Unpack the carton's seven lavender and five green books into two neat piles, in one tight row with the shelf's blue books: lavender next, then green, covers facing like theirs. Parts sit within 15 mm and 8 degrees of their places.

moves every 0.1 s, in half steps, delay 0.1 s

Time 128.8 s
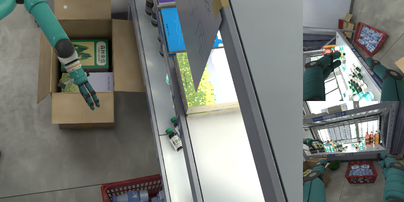C564 R386900317596507529528509404126t500425646i512574647m488574647e271914342 L473911444546554429471584546060t500539646i512462647m488462647e400872544

Le504460502
L500500500e506464500
L501500501e506466497
Le506470495
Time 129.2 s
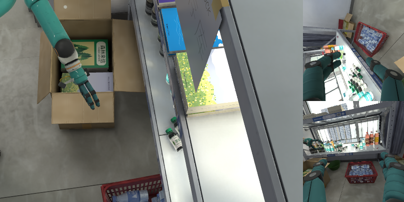C564 R386900317596507529528509404126t500425646i512574647m488574647e271914342 L473911444545554429471584546060t500539646i512462647m488462647e401864544

L500498500500498500500e506472495
Le504484496
hold
hold
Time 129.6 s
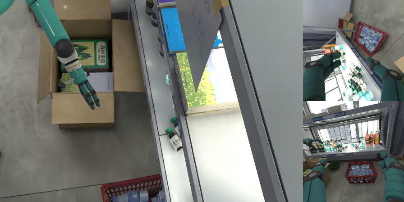C564 R386900317596507529528509404126t500425646i512574647m488574647e271914342 L473911444546554430471584546060t500539646i512462647m488462647e402858543

hold
hold
L487524531507488505500t500508500i500492500m500492500
L476546563512474510500t500517500i500483500m500483500
L471552572514468512500t500525500i500476500m500476500
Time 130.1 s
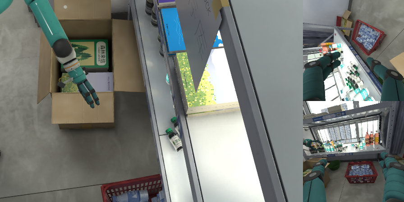C564 R386900317595507529528509404126t500425646i512574647m488574647e271914342 L471915449548558435465581547068t500543646i512458647m488458647e401858544

L471552569514468512500t500526499i500478500m500474500
L471554569514468512500t500516499i500483499
L471554569512468513500t500509499i500490499
L471554569512468516500
